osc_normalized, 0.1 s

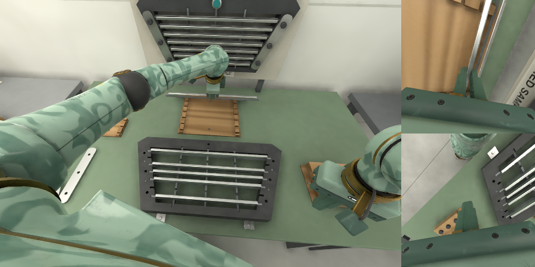R 323 -179 152, -1 1 -100, 15 99 1, 0. L 671 210 71, 30 11 -95, 90 31 32, 8. Base. Head 23 53. Camera 125 30 545, 56 24 -80, 40 -92 0

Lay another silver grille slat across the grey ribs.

[0.000, 0.000, 0.000, 0.000, 0.000, 0.000, 1.00, -0.127, -0.038, 0.019, -0.013, 0.029, 0.014, 1.00, 0.000, 0.000, 0.000, 0.000, 0.000]
